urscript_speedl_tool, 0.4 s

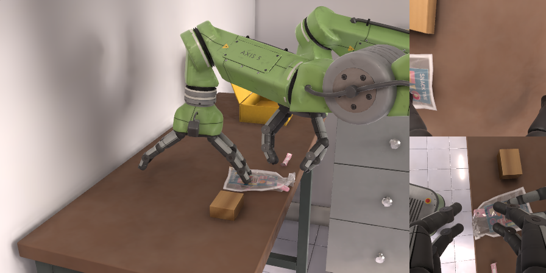R 149 336 755, -27 88 -39, -90 -9 42, 45, tips 18 -31 147, 18 31 147, -18 32 146, -18 -31 147. L -32 377 789, -11 99 -2, -99 -10 14, 126, tips 18 101 127, 18 -102 129, -18 -102 129, -18 102 129. Base. Camera 1175, -1 35 94, 100 3 0

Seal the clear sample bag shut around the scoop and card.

speedl(in_tool([0.008, 0.004, -0.013, 0.00, 0.00, 0.00]), a=5) # right
rq_move(163) # right
set_thumb([0.000, 0.000, 0.000]) # right
set_index([0.000, 0.000, 0.000]) # right
set_middle([0.000, 0.000, 0.000]) # right
set_ring([0.000, 0.000, 0.000]) # right
speedl(in_tool([0.000, 0.000, 0.000, 0.00, 0.00, 0.00]), a=5) # left
rq_move(0) # left
set_thumb([0.000, 0.000, 0.000]) # left
set_index([0.000, 0.000, 0.000]) # left
set_middle([0.000, -0.003, 0.000]) # left
set_ring([0.000, 0.000, 0.000]) # left
set_base([0.000, 0.000, 0.000])
